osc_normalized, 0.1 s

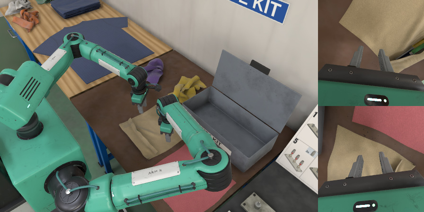R 542 -113 51, 5 0 -100, -83 -55 -4, 39. L 549 105 54, 7 0 -100, -83 -56 -6, 38. Base. Camera 49 -682 1012, 43 56 -71, 78 -62 -2

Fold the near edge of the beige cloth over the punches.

[0.032, 0.001, 0.000, -0.014, -0.028, 0.105, 0.34, 0.035, -0.002, 0.001, -0.013, -0.025, 0.106, 0.31, 0.000, 0.000, 0.000]
